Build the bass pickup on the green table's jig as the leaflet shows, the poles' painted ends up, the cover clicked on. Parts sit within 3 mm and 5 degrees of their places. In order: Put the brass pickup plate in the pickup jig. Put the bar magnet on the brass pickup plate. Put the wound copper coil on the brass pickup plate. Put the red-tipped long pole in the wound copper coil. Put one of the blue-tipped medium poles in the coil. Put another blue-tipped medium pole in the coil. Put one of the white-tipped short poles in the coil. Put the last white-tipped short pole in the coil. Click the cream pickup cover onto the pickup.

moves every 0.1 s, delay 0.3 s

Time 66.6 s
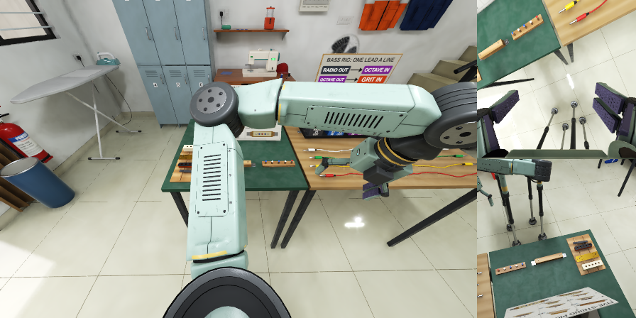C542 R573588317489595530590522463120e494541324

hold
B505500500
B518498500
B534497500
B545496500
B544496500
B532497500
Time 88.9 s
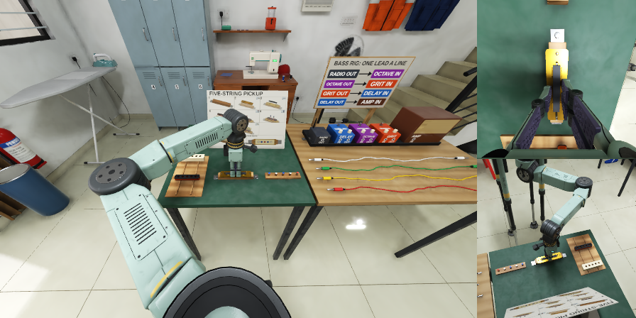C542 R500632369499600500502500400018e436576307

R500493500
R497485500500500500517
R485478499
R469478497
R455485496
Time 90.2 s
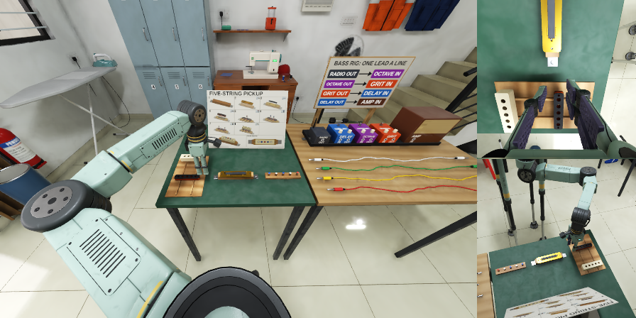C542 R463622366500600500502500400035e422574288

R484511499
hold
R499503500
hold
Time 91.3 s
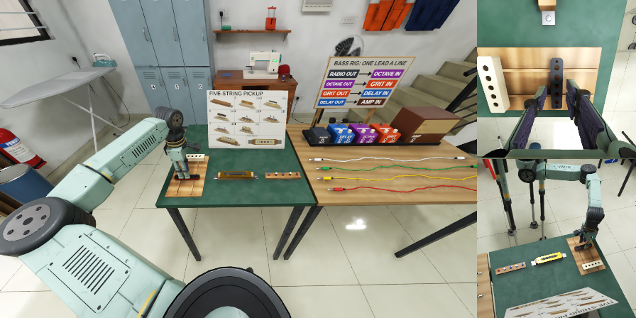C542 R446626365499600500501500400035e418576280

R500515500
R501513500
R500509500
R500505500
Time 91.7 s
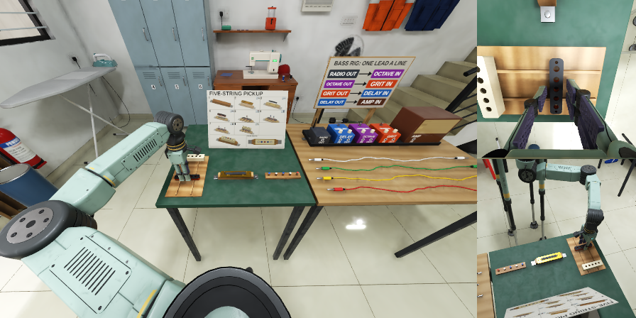C542 R446632364500600500502500400035e417579279

hold
hold
R500500500500500500465
hold
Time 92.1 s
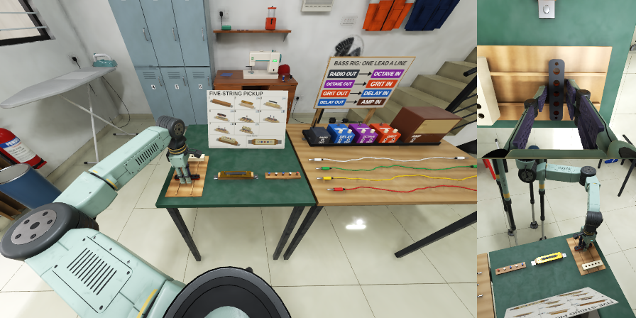C542 R446634364500600500502500400035e417580279

hold
hold
hold
hold
hold
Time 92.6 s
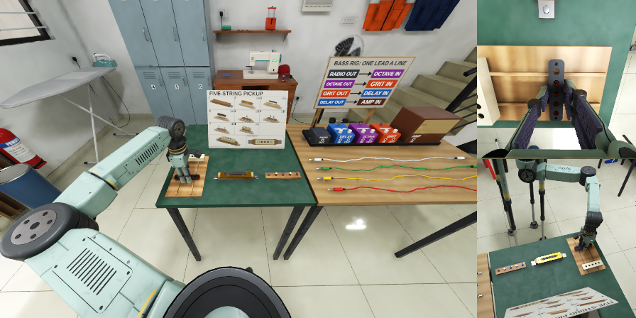C542 R446634364500600500502500400024e417580279

hold
hold
hold
R500493500
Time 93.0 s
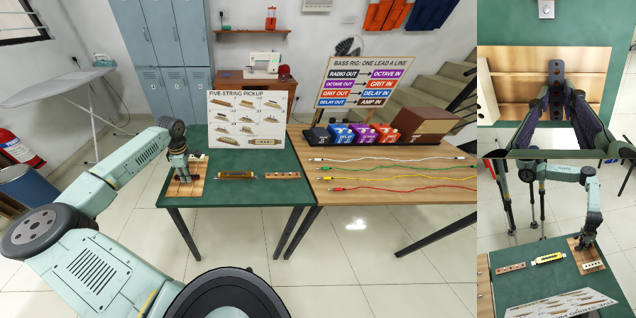C542 R446634364500600500502500400024e417580279

R502484500
R511474501
R523469502
R539478504
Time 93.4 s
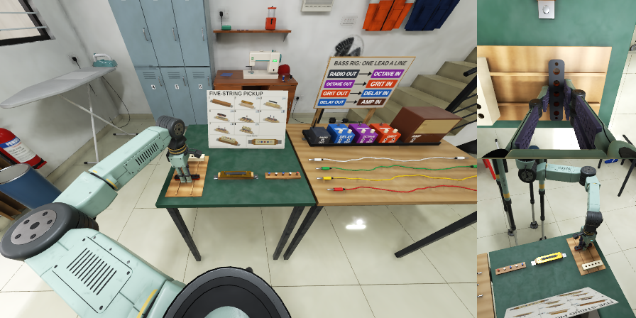C542 R447633364500600500502500400023e417579279

R551490505e512495523
R557499505e515501528
R557500505
R558500505
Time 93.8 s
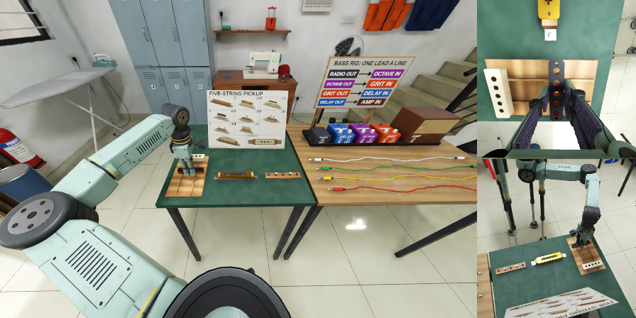C542 R455623365500600500502500400023e419574283

R557500505
R553500505
R546501504
R534503503
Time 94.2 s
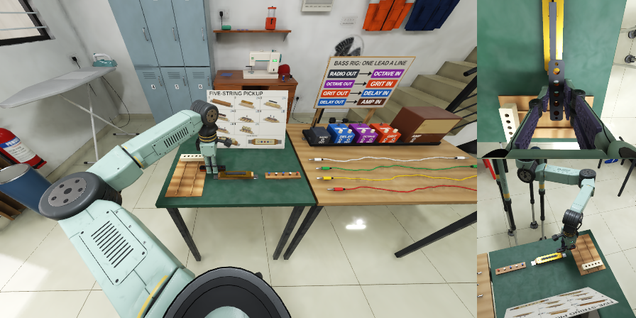C542 R482623368500600500502500400023e429573298

R522504502
R509503501
hold
hold
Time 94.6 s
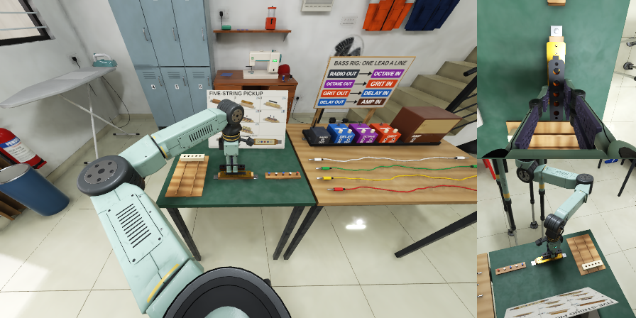C542 R498623369500600499502499400023e435573305

hold
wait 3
R500504500
R500508500500501500500
R500510500
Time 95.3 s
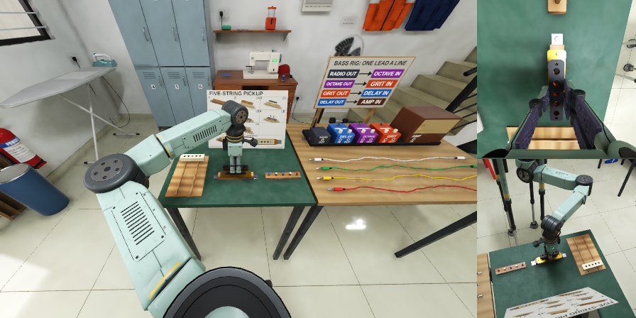C542 R500624369500600500502500400023e436573306

R500508500
R500508500
R500507500
R500507500
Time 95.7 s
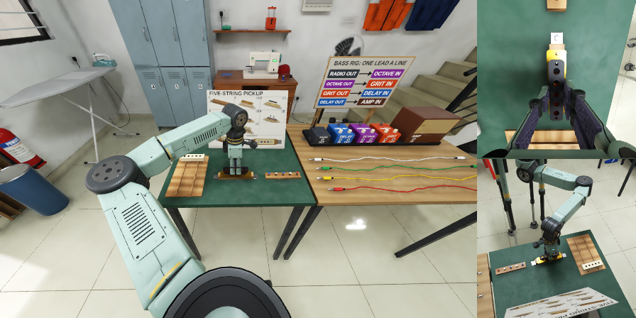C542 R500627369500600500501500400023e436574306

R500505500
R500503500
hold
hold
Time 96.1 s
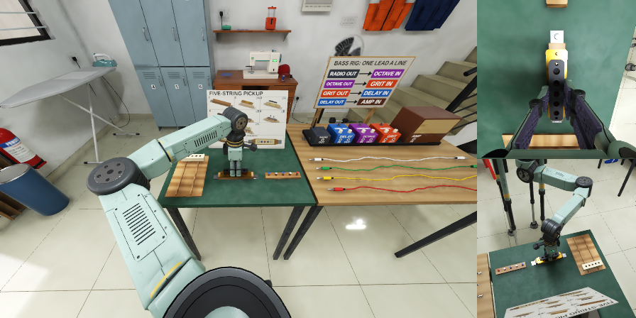C542 R500630369500600500501500400023e436576306

hold
R500500500
hold
hold
R500500500500500500510
R500500500500500500506
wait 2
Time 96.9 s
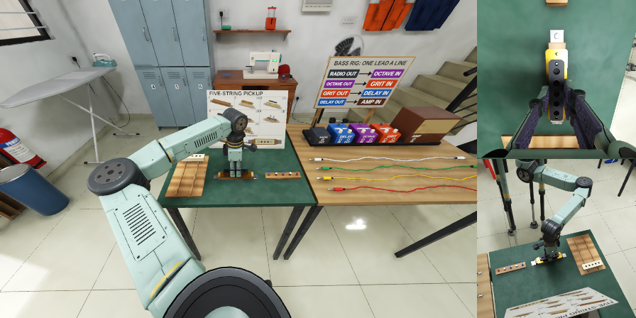C542 R500631369500600500501500400025e435576306

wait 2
R500493500
R504485500500500500488
R519481500
R537483501
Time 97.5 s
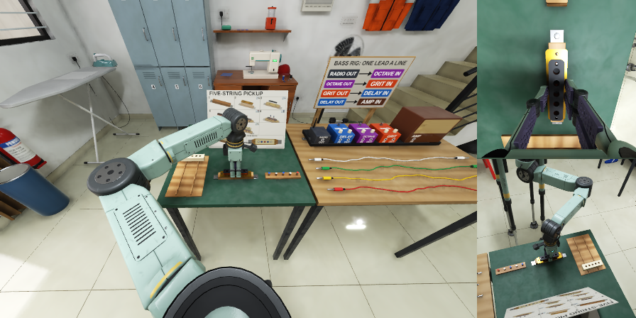C542 R500631369500600500501500400030e435576306

R551490501
R556496501
R558500500e537500527
R558500500e540501526
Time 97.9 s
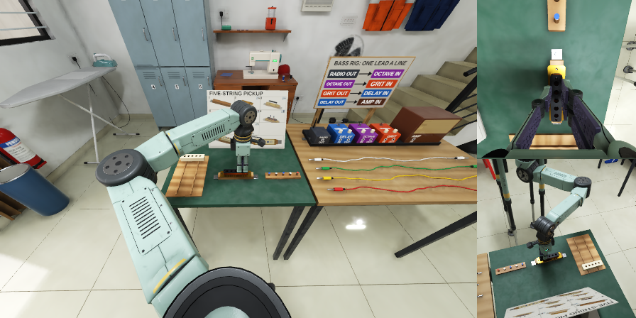C542 R510624369500600500501500400018e440573310

R559500500
R558500501
R559500501
R557500501501499500500
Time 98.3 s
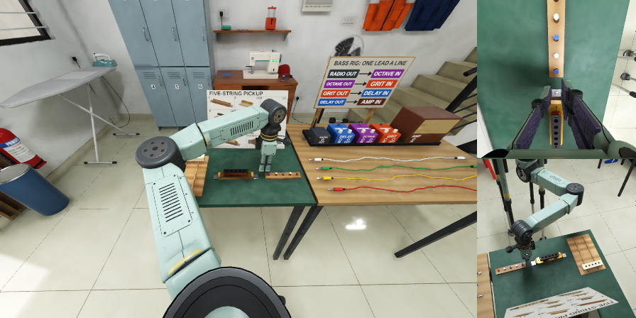C542 R534623370500600499501499400018e455572321

R553501500
R548503500
R533507501
R518509501
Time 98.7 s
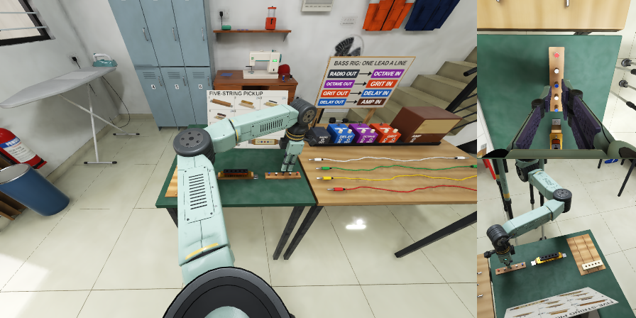C542 R558623370499600500502500400018e475570330

R506507501
hold
hold
hold
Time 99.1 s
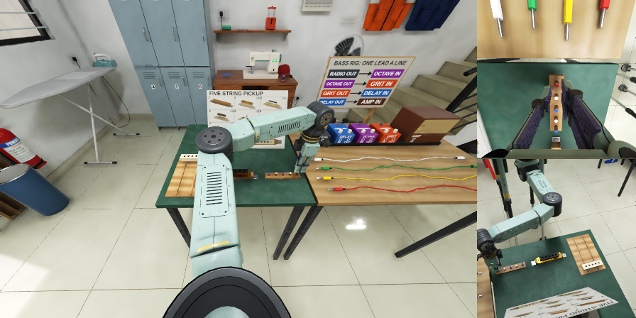C542 R570626370499600500502500400018e488571333

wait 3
R500507500
R500513500499501500500
R499515500
R500511501
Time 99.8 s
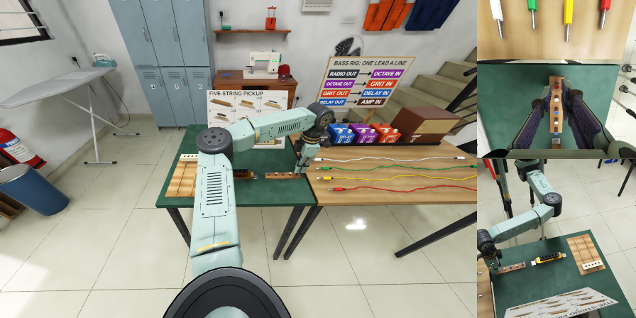C542 R570627370500600500502500400018e488572333

R500506500
hold
hold
R500500500500500500490
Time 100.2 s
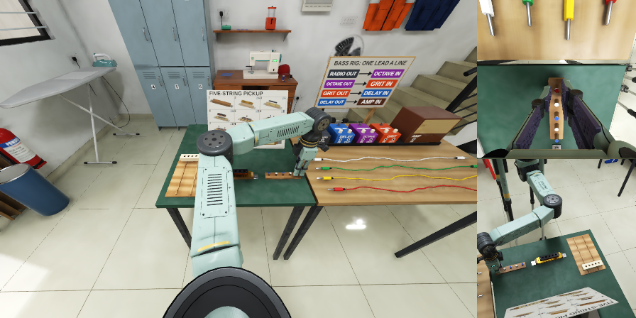C542 R570631370500600499501499400018e488574333

hold
hold
hold
hold
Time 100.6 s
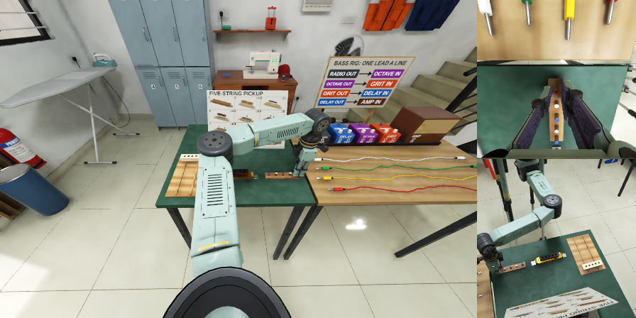C542 R570632370500600499501499400014e488574333

hold
R500494500
R499487500
R495476500
R488470500
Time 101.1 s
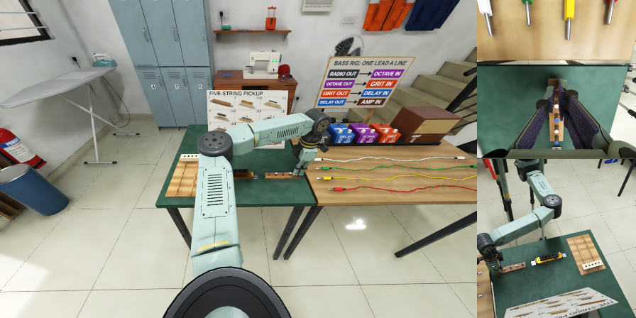C542 R570632370500600499501499400007e488574333

R471475500
R456487500
R447496500e454503488
R445499500
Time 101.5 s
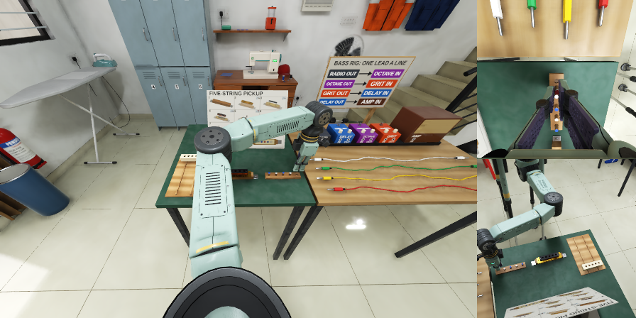C542 R568624370500600499501499400007e486570332

R446500499
R446500499
R445500499
R445500500
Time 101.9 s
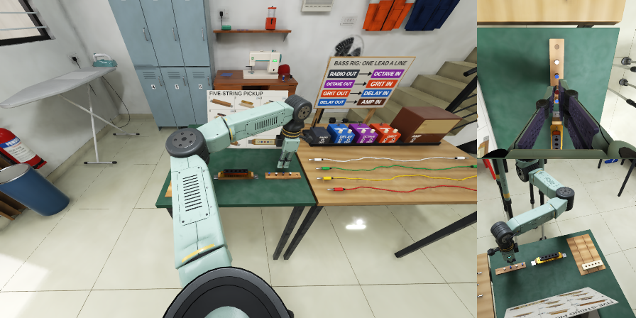C542 R545620370500600500501500400007e464570326

R446500500
R447500500
R449501499
R457502499
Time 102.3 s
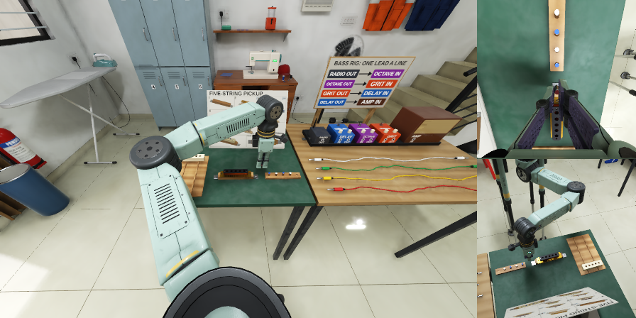C542 R523620370500600500501500400007e448570316

R470503500
R482503500
R492503500
hold
